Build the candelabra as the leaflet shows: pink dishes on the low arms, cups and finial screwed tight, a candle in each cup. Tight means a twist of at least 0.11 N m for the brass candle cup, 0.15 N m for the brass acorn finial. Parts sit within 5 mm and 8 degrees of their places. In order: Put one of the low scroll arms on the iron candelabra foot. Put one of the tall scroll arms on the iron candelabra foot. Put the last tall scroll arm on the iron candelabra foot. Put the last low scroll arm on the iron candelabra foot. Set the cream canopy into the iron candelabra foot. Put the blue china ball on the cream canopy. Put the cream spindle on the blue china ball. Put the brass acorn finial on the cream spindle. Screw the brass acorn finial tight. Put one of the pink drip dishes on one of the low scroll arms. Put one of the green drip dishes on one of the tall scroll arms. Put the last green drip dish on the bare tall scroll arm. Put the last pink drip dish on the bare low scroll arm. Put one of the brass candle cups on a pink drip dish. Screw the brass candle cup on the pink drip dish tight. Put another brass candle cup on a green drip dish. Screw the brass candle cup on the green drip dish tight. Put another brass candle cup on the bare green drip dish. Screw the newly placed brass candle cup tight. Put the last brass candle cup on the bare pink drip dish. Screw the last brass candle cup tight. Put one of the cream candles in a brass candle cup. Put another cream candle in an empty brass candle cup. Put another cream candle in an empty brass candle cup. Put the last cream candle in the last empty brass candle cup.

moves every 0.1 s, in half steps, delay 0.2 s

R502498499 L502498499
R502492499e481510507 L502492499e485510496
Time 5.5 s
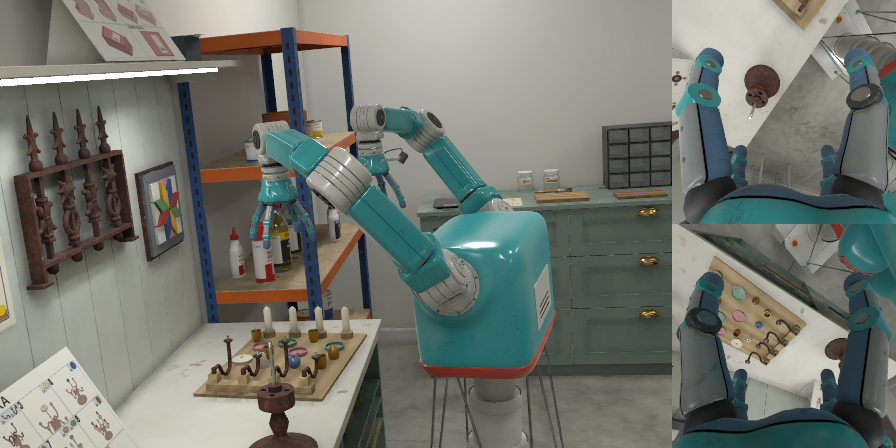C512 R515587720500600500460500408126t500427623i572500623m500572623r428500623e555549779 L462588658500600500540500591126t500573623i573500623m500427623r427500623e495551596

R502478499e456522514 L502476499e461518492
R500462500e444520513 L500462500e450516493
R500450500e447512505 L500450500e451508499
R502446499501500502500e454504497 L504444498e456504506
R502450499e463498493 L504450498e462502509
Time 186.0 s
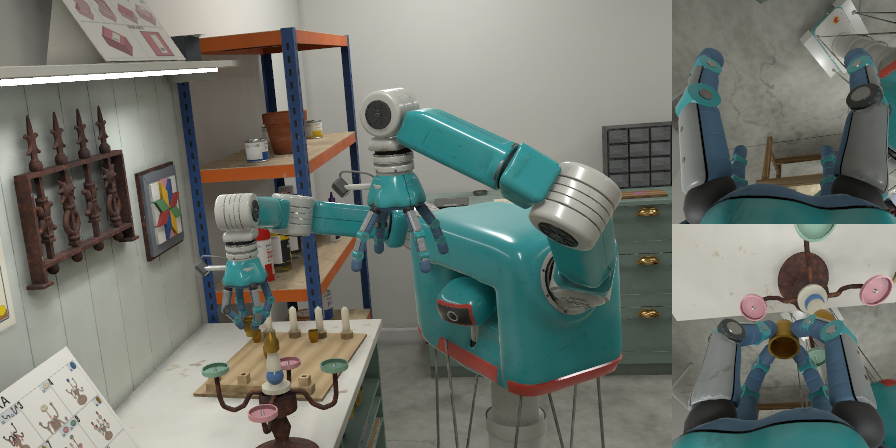C512 R448617595500600501584499554023t500482622i518500622m500518622r482500622e468578664 L516572529500600500461500592126t500573623i573500623m500427623r427500623e573553500

R509606473500456500500e500560482
R505588491500468500500e496548497
R504560498498480501500
R503528501498490501500i481499490r519499490
R501508502i481499490r519499490
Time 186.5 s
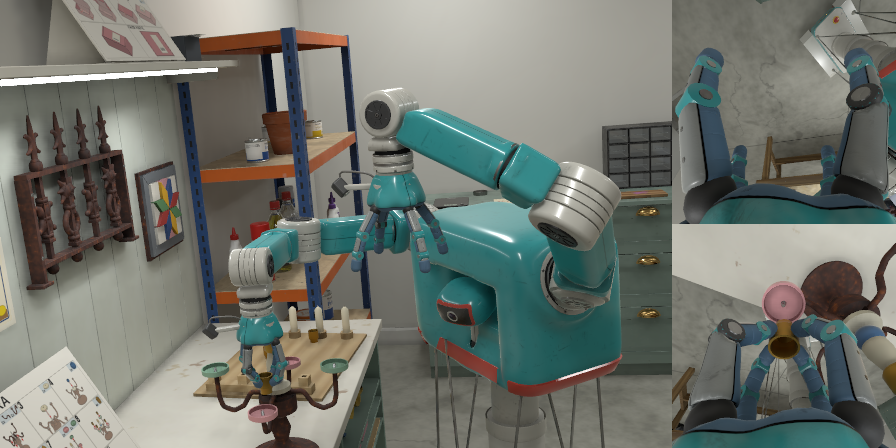C512 R453641582500600500553499585023t500482622i518500622m500518622r482500622e471590652 L516572529500600500461500592126t500573623i573500623m500427623r427500623e573553500

Ri481499490r519499490
Ri481499490r519499490
Ri481499490r519499490
Ri481499490r519499490
R503494501i481499490r519499490
Ri481499490r519499490
Ri481499490r519499490
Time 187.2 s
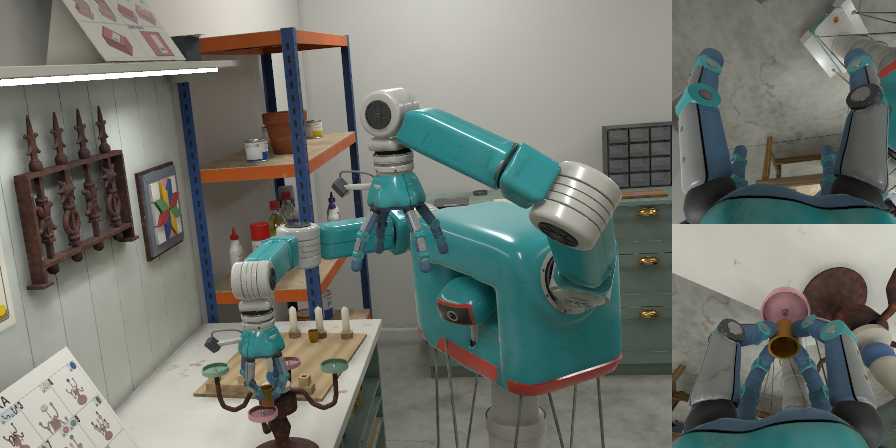C512 R453645582500600500549500587023t500482622i518500622m500518622r482500622e470593653 L516572529500600500461500592126t500573623i573500623m500427623r427500623e573553500

Ri481499490r519498490
Ri481498490r519498490
Ri481498490r519498490
R501498502503500501500i481498490r519498490
R498500501i481498490r519498490
R495502498504500500500i481498490r519498490
R492504497i481498490r519498490
R492504497i481498490r519498490
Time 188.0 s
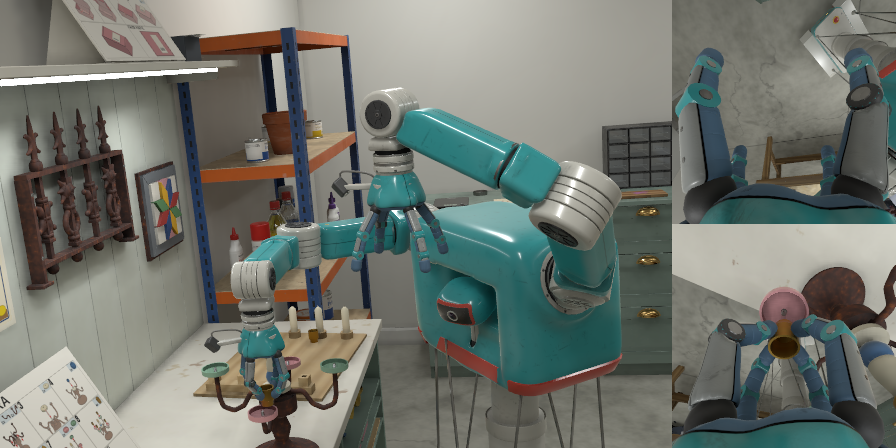C512 R453645582500600501549499587023t500482622i518500622m500518622r482500622e471593652 L516572529500600500461500592126t500573623i573500623m500427623r427500623e573553500

R493504499i481498490r519498490
R496504500i481498490r519498490
R498504501i481498490r519498490
R501504502i481498490r519498490
R503504501i481498490r519498490
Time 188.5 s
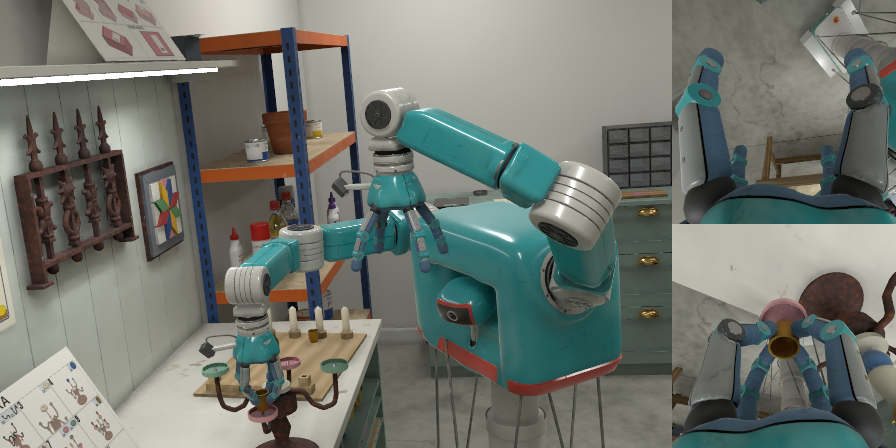C512 R451647581500600503549498587023t500482622i518500622m500518622r482500622e472594650 L516572529500600500461500592126t500573623i573500623m500427623r427500623e573553500

R503506501i481498490r519498490
R503506501i481498490r519498490
Ri481498490r519498490
Rt500514493i481498490m500481490r519498490
Ri481498490r519498490
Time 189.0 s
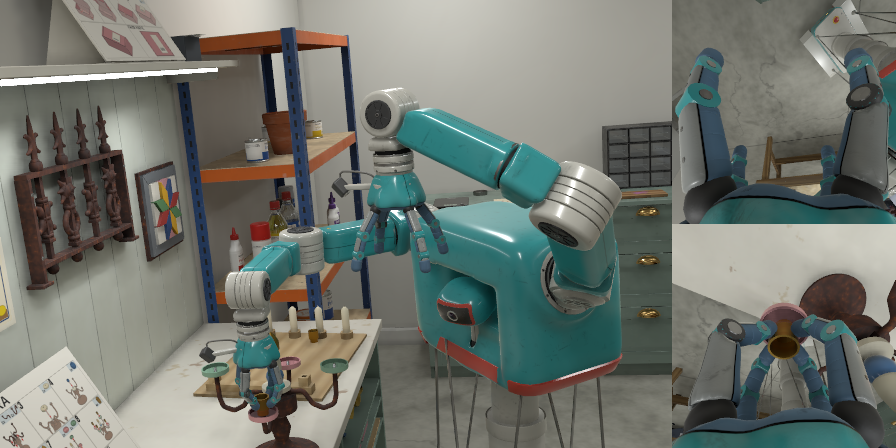C512 R451649581500600502549498587023t500482622i518500622m500518622r482500622e472595650 L516572529500600500461500592126t500573623i573500623m500427623r427500623e573553500

Ri481498490r519498490
R501500502500504500500i481498490r519498490
R501500502500540500500t500513493i481498490r519498490
R502500504501584502500i482498490m500482490r518498490
R502500504501606502500i482498490r518498490e499498503
R501500502501610502500i482498491m500482491r518498491
R501500502501610502500i483498491r518498491
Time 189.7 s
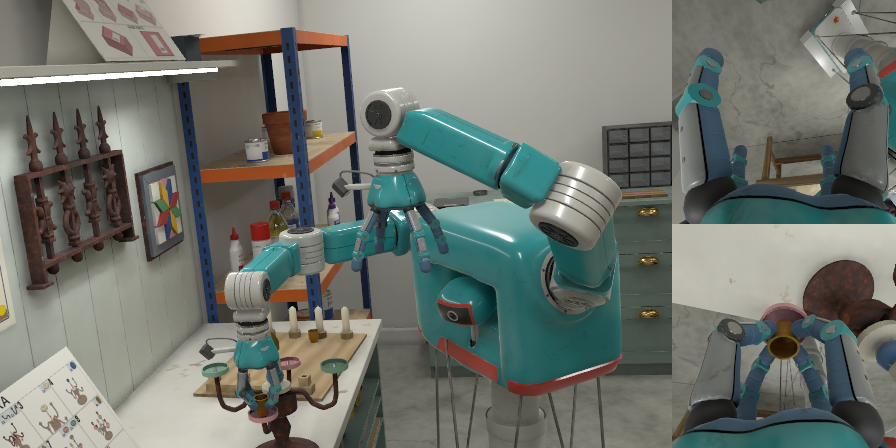C512 R451649581500600502580499561023t500482622i518500622m500518622r482500622e472595650 L516572529500600500461500592126t500573623i573500623m500427623r427500623e573553500

R502500504501610502500i483497491r518497491
R502500504501610502500i483497491r518497491e499498503
R501500502501610502500i483497491r518497491
R501500502502610504500i483497491r518497491
R502500504501612502500i483497491r518497491
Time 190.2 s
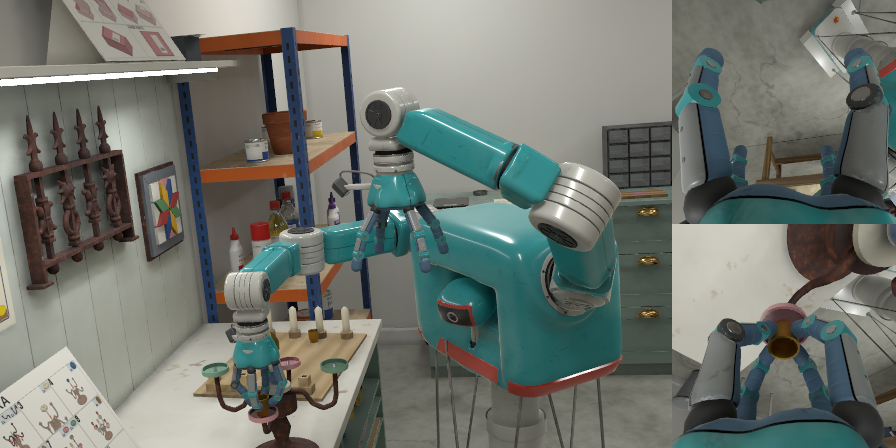C512 R451649581500600502596500473023t500482622i518500622m500518622r482500622e472595650 L516572529500600500461500592126t500573623i573500623m500427623r427500623e573553500

R502500504499612503500i483497491r518497491e497494504
R501500502499610503500t500512494i483497491r518497491
R501500502501610502500i483497491r518497491
R503500501501610502500i483497491r518497491
R501500502501610502500i483497491r518497491
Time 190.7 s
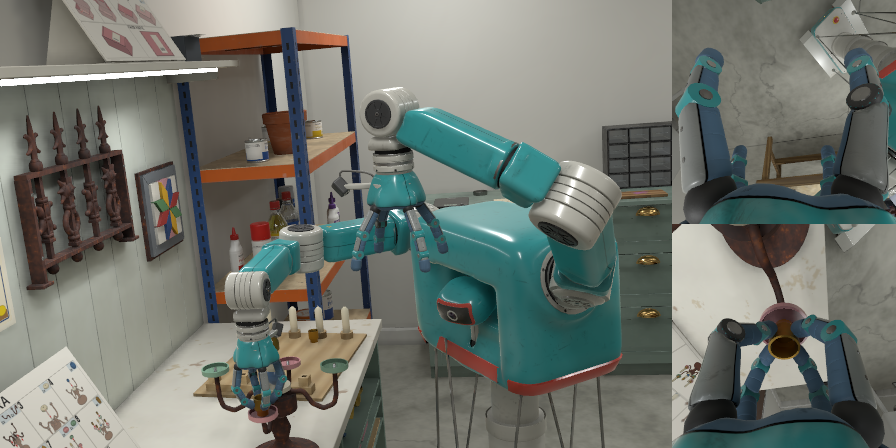C512 R451649581500600502527502404023t500482622i518500622m500518622r482500622e472594650 L516572529500600500461500592126t500573623i573500623m500427623r427500623e573552500

R502500504501608502500i483497491r518497491e499498498
R502500504501608502500i483497491r518497491
R501500502499610503500i483497491r518497491
R501500502499610503500i482497491r518497491
R502500504501610502500i482497491r518497491e500494500
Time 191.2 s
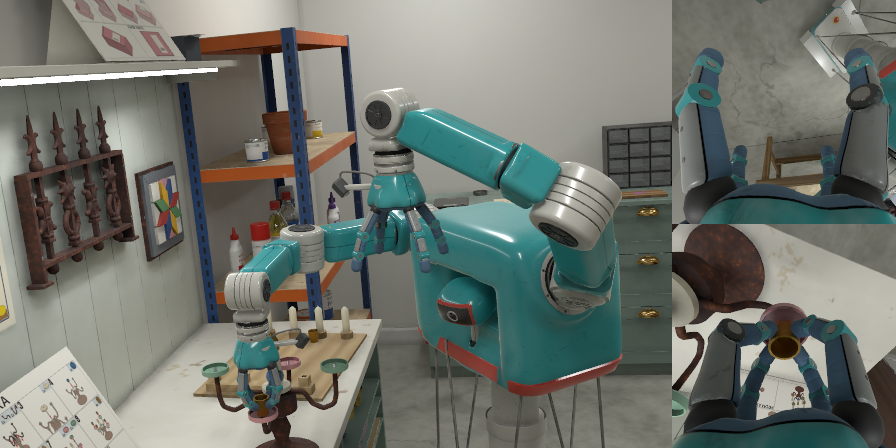C512 R451649581500600503432502427023t500482622i518500622m500518622r482500622e472594649 L516572529500600500461500592126t500573623i573500623m500427623r427500623e573553500

R502500504501610502500i482497491r518497491
R501500502501610502500i482497491r517497491
R502500504499610503500i482497491r517497491
R502500504499610503500i482497491m500482490r517497491
R501500502501610502500i482497491r517497492e501496497
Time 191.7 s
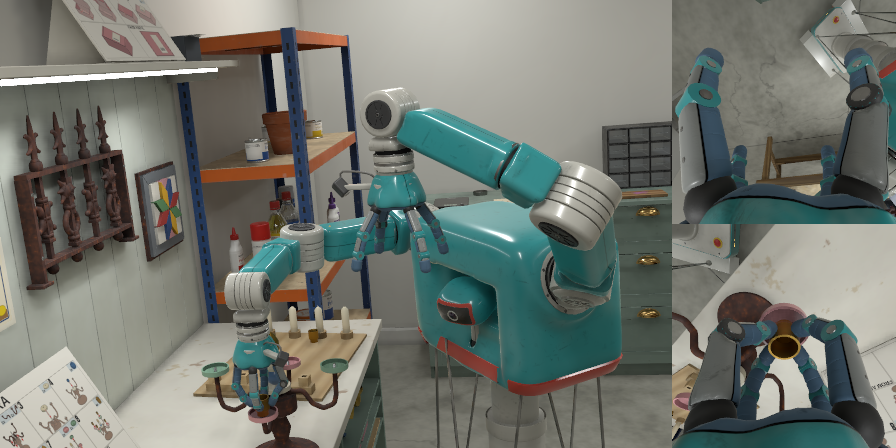C512 R451649581500600503405499530023t500482622i518500622m500518622r482500622e472593649 L516572529500600500461500592126t500573623i573500623m500427623r427500623e573553500

R501500502501608502500t500510495i485498493m500485493r514498494
R502500504501608502500t500504498i494499498m500494498r506499498
R502500504501604502500t500499500i501500500m500501500r499500500
R502500504501568502500t500498500i502500500m500502500r498500500
R503500501501520502500t500497500i503500500m500503500r497500500
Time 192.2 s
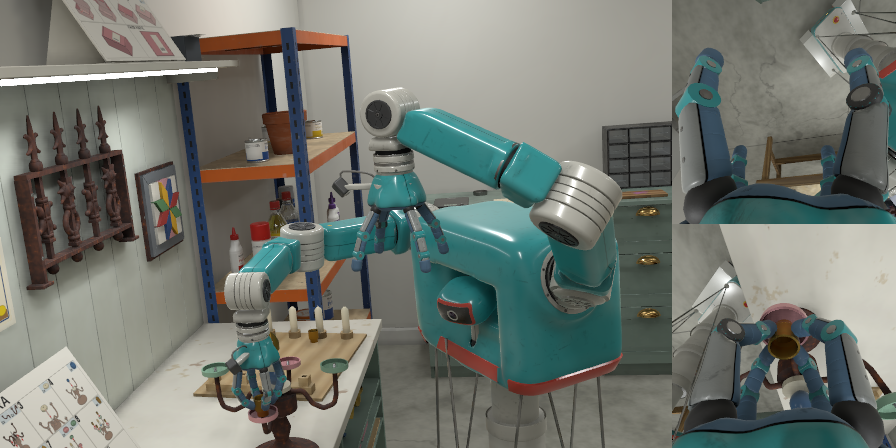C512 R451649581500600503466498594023t500481622i519500622m500518622r482500622e472593649 L516572529500600500461500592126t500573623i573500623m500427623r427500623e573552500

R501500502500464500500t500497500i504500500m500504500r496500500
R501498502499416498500t500495500i506500500m500506500r494500500e498498501
R503496501499394498500m500505501
R503494501499390498500t500497501m500504501r496500501
R502494499499390498500t500498501i502500501
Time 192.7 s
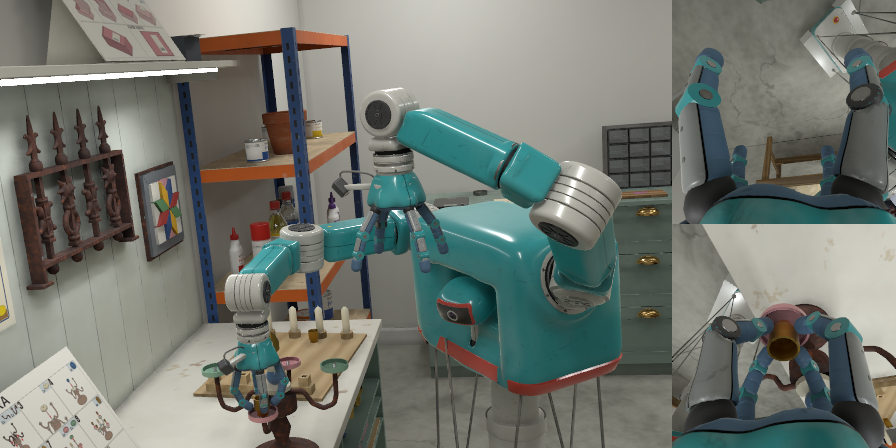C512 R451650581500600503456498590034t500476622i524500622m500524622r476500622e472593650 L516572529500600500461500592126t500573623i573500623m500427623r427500623e573553500

R501498502501390497500e501502497
R503498501501388497500m500501500
R502496499499388498500
R503498501499388498500e498502501
R501498502501390497500
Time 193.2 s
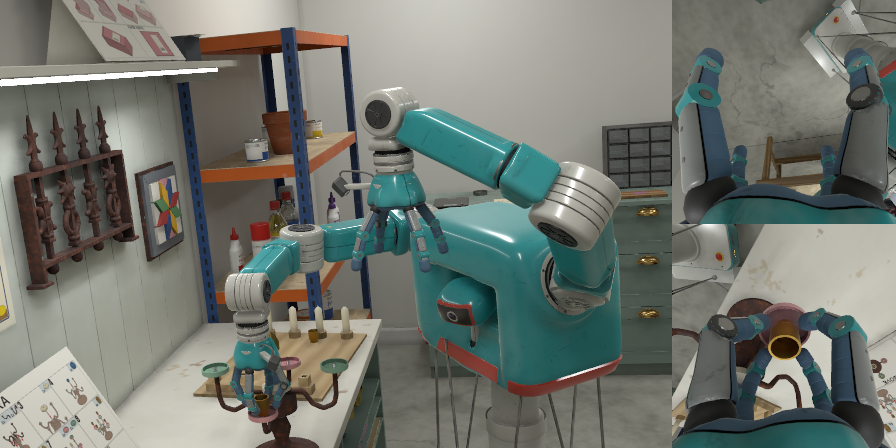C512 R451650581500600503400500508040t500473623i527500623m500527623r473500623e472594650 L516572529500600500461500592126t500573623i573500623m500427623r427500623e573553500

R501496502501390497500
R502496499501388497500e503500501
R503498501499388498500
R503498501499390498500
R501498502501390497500
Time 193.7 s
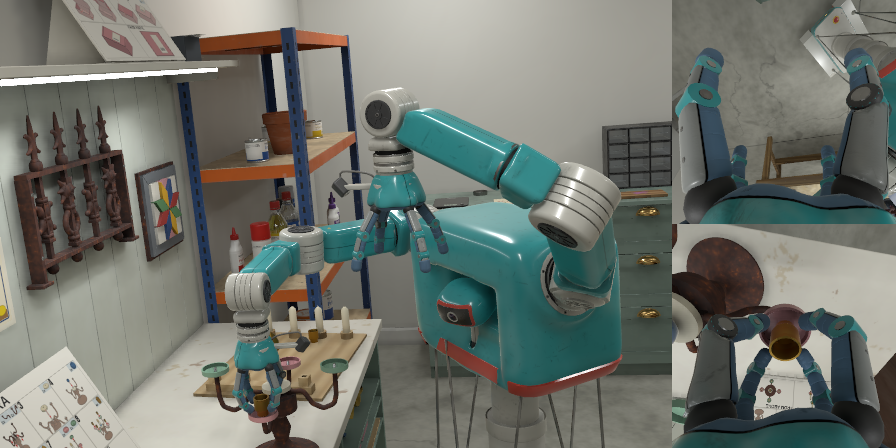C512 R451650581500600503443502418040t500473623i527500623m500527623r473500623e472594650 L516572529500600500461500592126t500573623i573500623m500427623r427500623e573553500

R500496500501388497500e503494496
R502496499501388497500
R503496501499388498500
R503500501499390498500
R500496500499390498500
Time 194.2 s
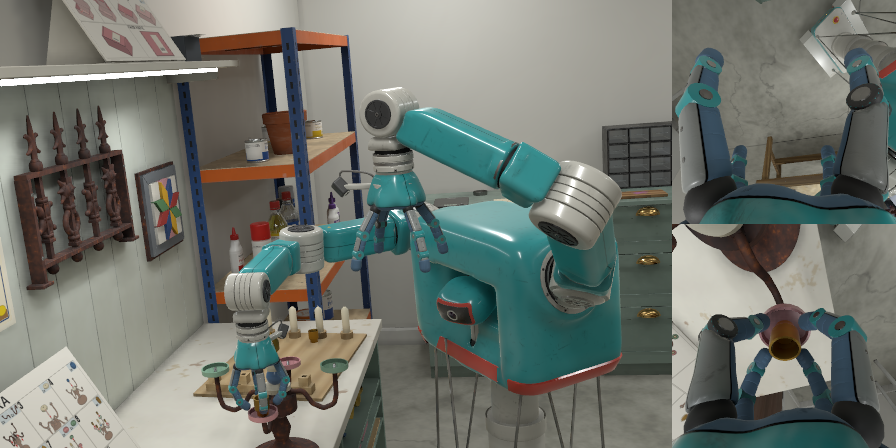C512 R451649581500600503532503405040t500473623i527500623m500527623r473500623e472594649 L516572529500600500461500592126t500573623i573500623m500427623r427500623e573552500

R503496501501388497500
R503496501501388497500e501496497
R501498502499388498500
R501496502499390498500
R503496501501390497500
